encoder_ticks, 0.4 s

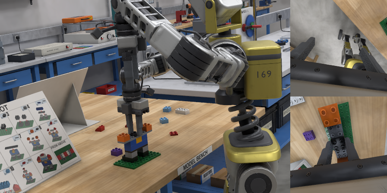R joints 71 35 -81 115 -105 94 22, 369 -99 109, 0 0 -100, -83 55 0, 31. L joints 127 69 -88 117 -60 115 -124, 310 290 380, 0 0 -100, 0 -100 0, 110. Torso joints 478. Base. Camera 144 1558 628, 10 -97 -23, -99 -9 -8
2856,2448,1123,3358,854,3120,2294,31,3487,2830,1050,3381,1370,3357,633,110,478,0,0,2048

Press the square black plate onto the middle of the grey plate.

2855,2448,1122,3359,852,3119,2295,54,3488,2829,1050,3379,1371,3358,633,110,477,0,0,2048
